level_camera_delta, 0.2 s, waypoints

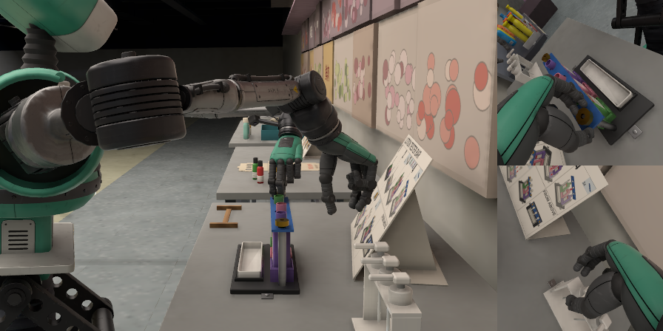R 162 233 925, 0 100 0, 87 0 50, 38, tips 15 20 125, 24 74 125, 7 74 126, -10 40 66, -22 40 59. L 73 297 1309, 1 100 -2, 27 1 96, 30, tips 16 -23 124, 24 -71 125, 6 -65 124, -10 -40 61, -21 -39 56. Base. Camera 1297, 0 17 98, 100 1 0

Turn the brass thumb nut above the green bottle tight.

R499499499500500500500t500500500m500500500r500500500l500500500 L497499498501500500506t501501500i500500500m502487502r500500502l500500503
